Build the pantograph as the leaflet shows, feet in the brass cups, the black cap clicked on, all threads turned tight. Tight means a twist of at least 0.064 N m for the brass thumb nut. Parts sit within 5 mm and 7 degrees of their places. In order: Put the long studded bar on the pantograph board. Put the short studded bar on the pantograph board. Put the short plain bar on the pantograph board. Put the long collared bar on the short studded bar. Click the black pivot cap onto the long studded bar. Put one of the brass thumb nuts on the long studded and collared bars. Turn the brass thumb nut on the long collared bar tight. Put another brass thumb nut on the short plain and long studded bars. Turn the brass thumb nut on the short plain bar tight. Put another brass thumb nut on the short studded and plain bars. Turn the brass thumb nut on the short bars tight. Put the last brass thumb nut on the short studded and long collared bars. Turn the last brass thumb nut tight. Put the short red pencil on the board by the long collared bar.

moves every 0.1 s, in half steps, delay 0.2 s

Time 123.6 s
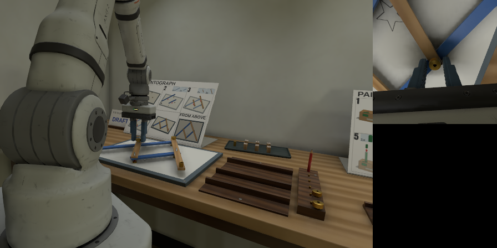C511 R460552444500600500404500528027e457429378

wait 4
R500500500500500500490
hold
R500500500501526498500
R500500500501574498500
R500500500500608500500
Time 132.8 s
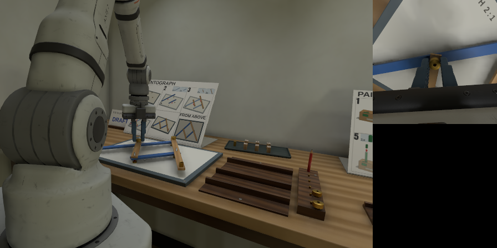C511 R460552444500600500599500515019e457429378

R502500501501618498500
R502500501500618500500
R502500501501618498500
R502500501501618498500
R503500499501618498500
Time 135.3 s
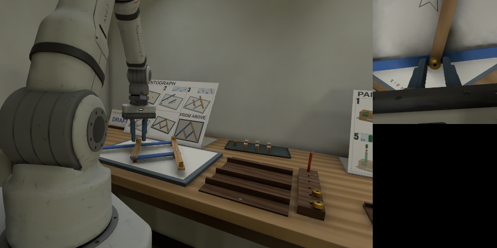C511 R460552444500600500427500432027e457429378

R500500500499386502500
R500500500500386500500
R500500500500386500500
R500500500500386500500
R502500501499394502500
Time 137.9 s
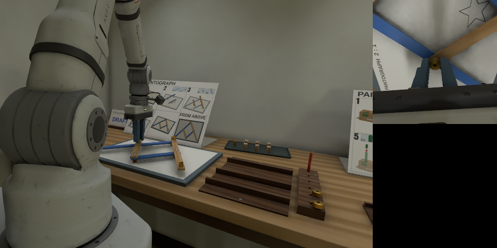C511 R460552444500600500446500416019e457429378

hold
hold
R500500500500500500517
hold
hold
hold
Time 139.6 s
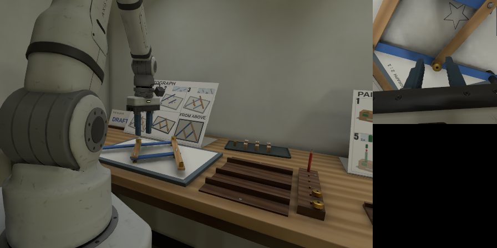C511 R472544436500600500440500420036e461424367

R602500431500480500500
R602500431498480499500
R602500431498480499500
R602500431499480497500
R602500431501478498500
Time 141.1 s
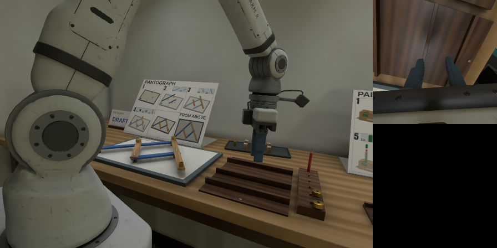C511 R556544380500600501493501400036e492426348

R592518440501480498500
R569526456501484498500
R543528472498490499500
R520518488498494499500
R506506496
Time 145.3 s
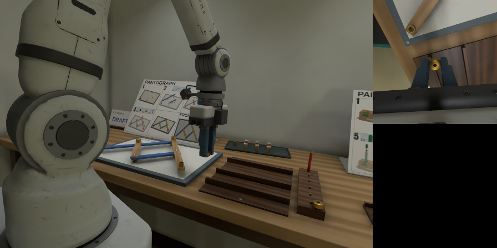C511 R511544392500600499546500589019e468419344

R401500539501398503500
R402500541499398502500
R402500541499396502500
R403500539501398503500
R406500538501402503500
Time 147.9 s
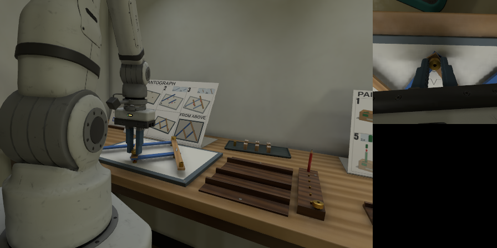C511 R464552410500600500413500549019e457419354

R500502500500618500500
R500502500500620500500
R500502500498620499500
R500502500498620499500
R500502500500620500500
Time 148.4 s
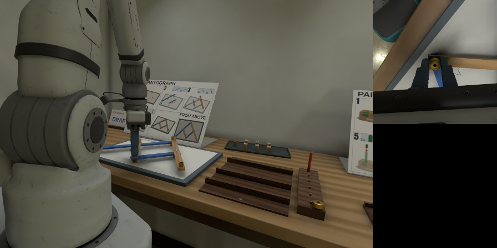C511 R464552410500600501493499600019e457420354

R500502500500620500500
R500502500500620500500
R500502500500618500500
R501502498500618500500
R500502500500620500500
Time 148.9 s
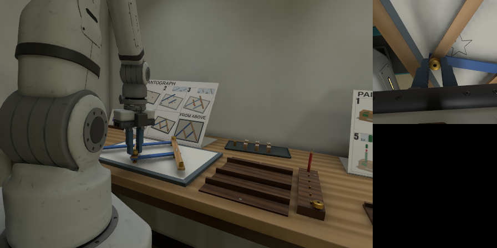C511 R464552410500600500592500540019e457420354

R500502500500620500500
R500502500500620500500
R500502500500620500500
R500502500500620500500
R500500500500620500500
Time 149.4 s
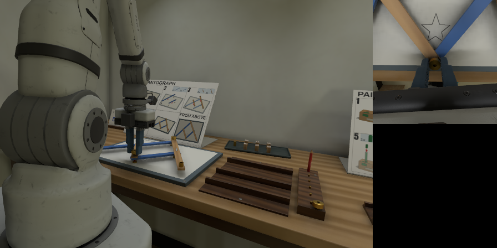C511 R464552410500600500583500444019e458420354

R500500500500618500500
R500500500500618500500
R500500500500618500500
R500500500500618500500
R500500500501618498500
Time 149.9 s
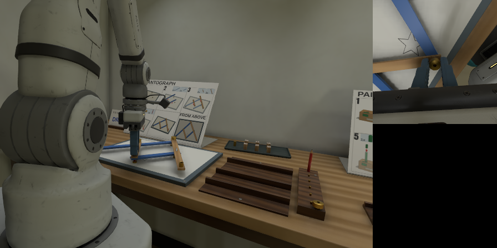C511 R464552410500600500485500401019e458420354

R500500500501618498500
R500500500500618500500
R500500500500610500500
R500500500500570500500
hold
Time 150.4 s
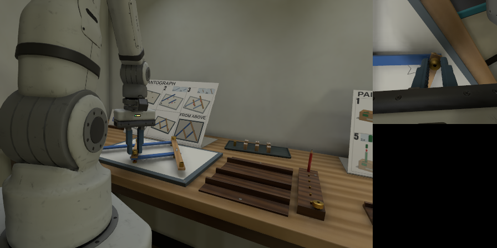C511 R464552410500600500405500469019e458420354

R500500500500504500500
hold
hold
R500500500500500500510
R500500500500500500508
hold
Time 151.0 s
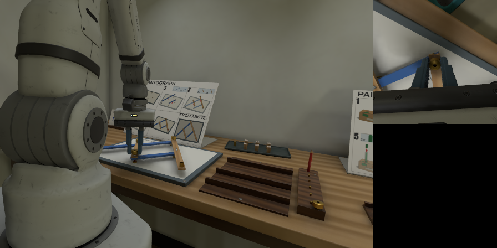C511 R464552410500600500401500489019e458420354

hold
R500500500500492500500
R500500500500450500500
R500500500500406500500
R498500499500386500500
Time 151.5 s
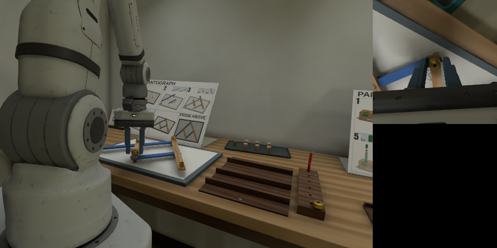C511 R464552410500600500404500474027e458420354

R498500499500382500500
R500500500499382502500
R503500499499382502500
R502500501500382500500
R500498500500380500500
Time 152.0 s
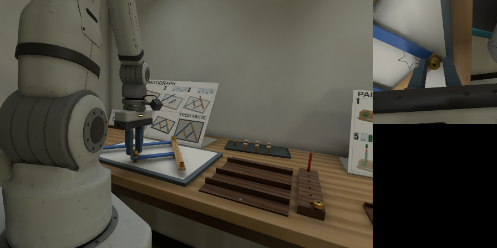C511 R464553410500600500480500402027e458420354

R498500499500380500500
R500500500500382500500
R500500500500382500500
R500500500499382502500
R500500500499382502500
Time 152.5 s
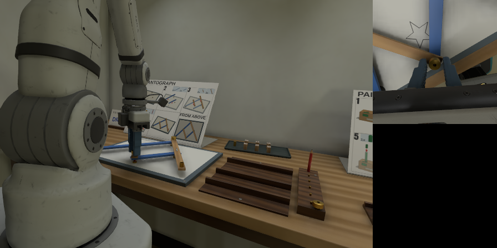C511 R464552410500600500579500439027e457420354

R500500500500382500500
R500500500500382500500
R500498500500382500500
R500500500500382500500
R500500500500380500500
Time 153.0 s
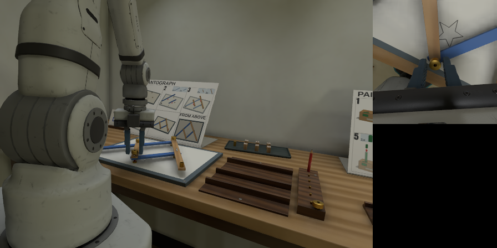C511 R464553410500600500594500534027e458420354

R500500500500380500500
R500500500500382500500
R500500500500382500500
R500500500500382500500
R500498500500382500500
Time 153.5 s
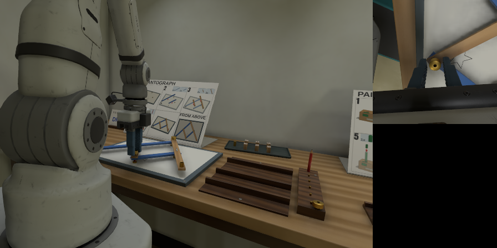C511 R464553410500600500510500600027e458420354

R501498498500382500500
R500500500499382502500
R500500500499390502500
R500500500500430500500
hold
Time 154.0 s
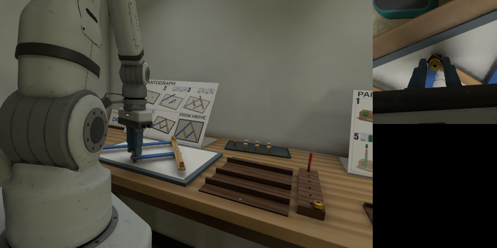C511 R464552410500600500415500553027e458420354

hold
hold
R500500500500500500486
hold
hold
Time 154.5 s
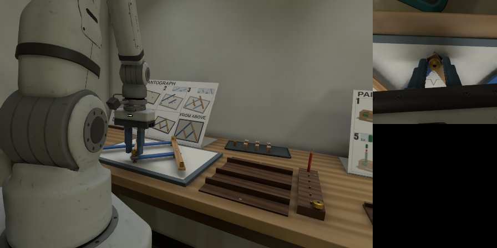C511 R464553410500600500406500535021e457420354

hold
R500500500500526500500
R500500500500574500500
R500500500500608500490
R500500500500618500500
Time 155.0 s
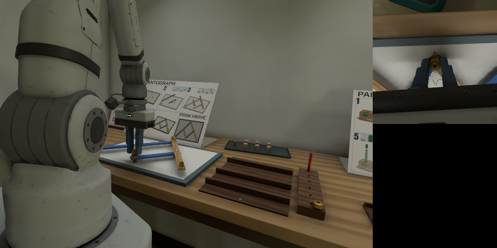C511 R464553410500600500418500557019e457420354

R500500500500618500500
R500500500500618500500
R500500500500618500500
R500500500500618500500
R501500498500618500500
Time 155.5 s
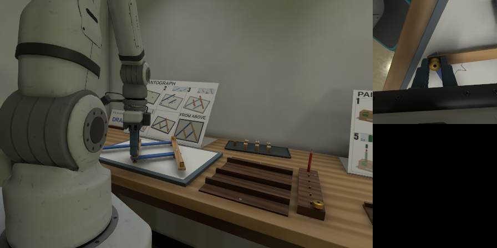C511 R464553410500600500526500597019e458420354

R501498498498618499500
R500498500498618499500
R500500500500618500500
R500500500500618500500
R500500500500618500500
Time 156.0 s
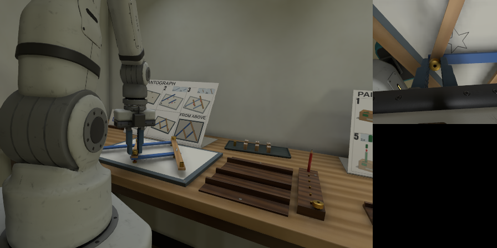C511 R464552410500600500595500530019e458420354

R498500499500620500500
R498500499500620500500
R498500499500618500500
R498498499500618500500
R498498499500618500500
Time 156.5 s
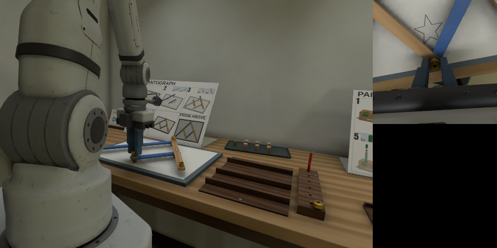C511 R464553410500600500568500427019e457420354

R498500499500618500500
R498500499500618500500
R498500499502618501500
R498500499502618501500
R500498500500618500500
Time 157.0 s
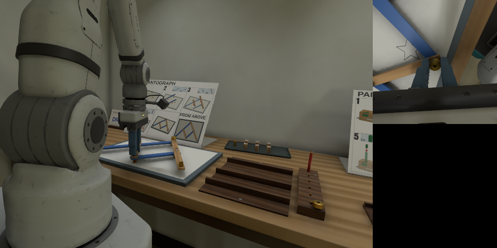C511 R464553410500600500465500406019e458420354

R500498500500620500500
R500500500500620500500
R500500500501592498500
R500500500501544498500
hold
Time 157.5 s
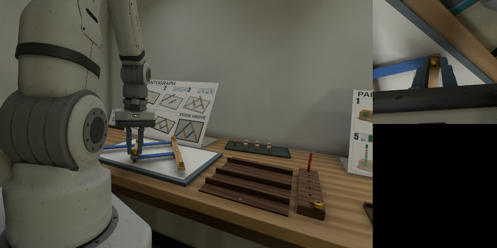C511 R464553410500600500401500484019e458420354

R500498500
hold
R500500500500500500510
R500500500500500500508
hold
hold
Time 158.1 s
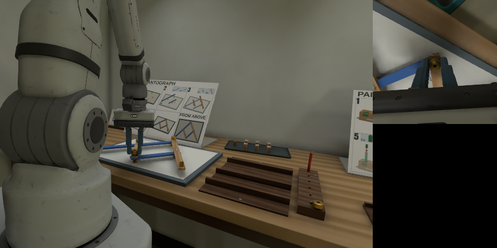C511 R464553410500600500401500489028e458420354

R500500500500472500500
R500500500500426500500
R500500500500394500500
R500500500500382500500
R500500500500380500500
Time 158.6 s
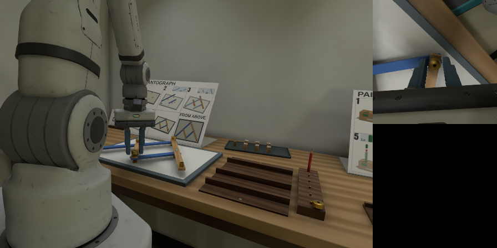C511 R464553410500600500424500435027e458420354

R500498500499382502500
R500498500499382502500
R500500500500382500500
R500500500500382500500
R500500500500382500500
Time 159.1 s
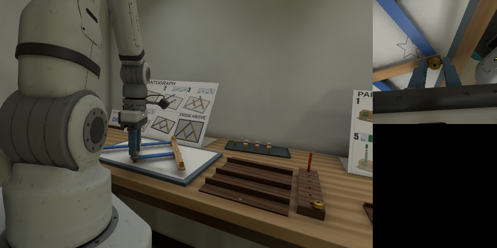C511 R464552410500600500525500403027e458420354

R500500500500382500500
R500500500500382500500
R500500500500382500500
R500500500500382500500
R500500500498382499500
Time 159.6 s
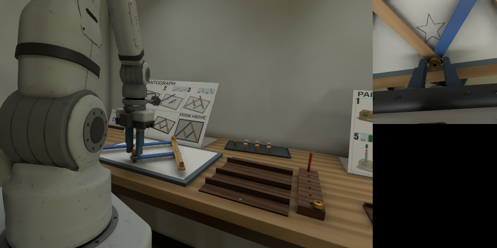C511 R464552410500600501595500469027e458420354

R500500500498382499500
R500500500499380502500
R501498498499380502500
R500498500500382500500
R500500500500382500500
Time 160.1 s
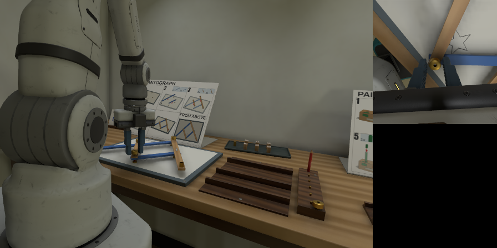C511 R464552410500600500561500580027e458420354

R500500500500382500500
R500500500500382500500
R500500500500382500500
R500500500500382500500
R500500500499382502500
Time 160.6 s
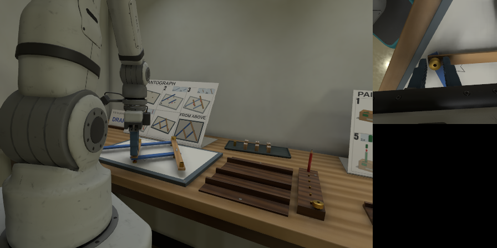C511 R464552410500600500465500594027e457420354

R500500500499382502500
R500500500502408501500
R500498500502456501500
R500498500500488500500
hold
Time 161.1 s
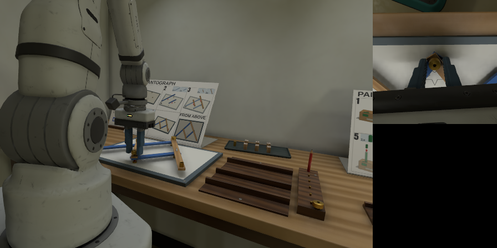C511 R464552410500600500406500535027e458420354

hold
R501500498500502500487
hold
R500500500
hold
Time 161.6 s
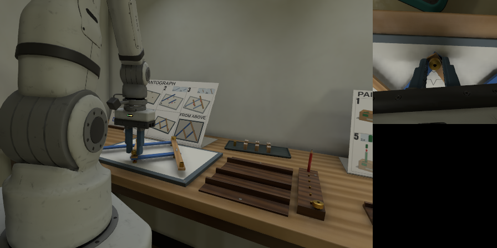C511 R464552410500600500406500534019e458420354

R500500500500526500500
R500500500500574500492
R500500500500608500500
R500500500500618500500
R500500500500618500500
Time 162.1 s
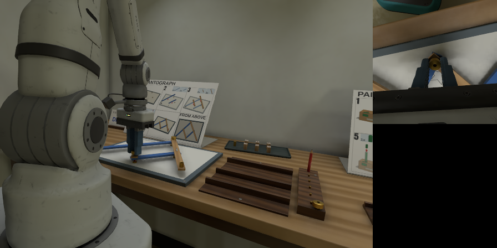C511 R464552410500600500432500574019e458420354

R500500500500618500500
R500500500499618497500
R500500500499618497500
R500500500500618500500
R500500500502618501500
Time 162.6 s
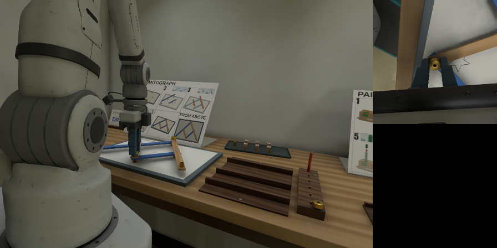C511 R464553410500600500547500588019e457420354

R500500500500620500500
R500500500498620499500
R500500500500618500500
R500500500501618498500
R500498500500618500500
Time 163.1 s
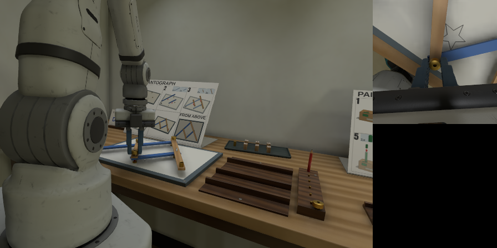C511 R464553410500600500600500508019e458420354

R500498500500618500500
R501500498500620500500
R498500499500620500500
R498500499500618500500
R500498500500618500500
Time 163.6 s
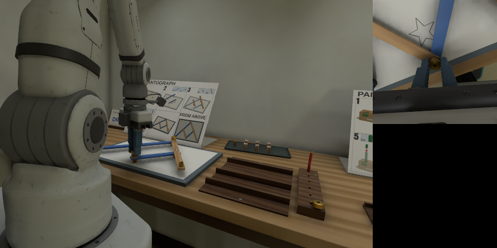C511 R464553410500600500550500413019e458420354

R500498500500618500500
R498500499500620500500
R498500499500620500500
R500500500500618500500
R500500500500618500500
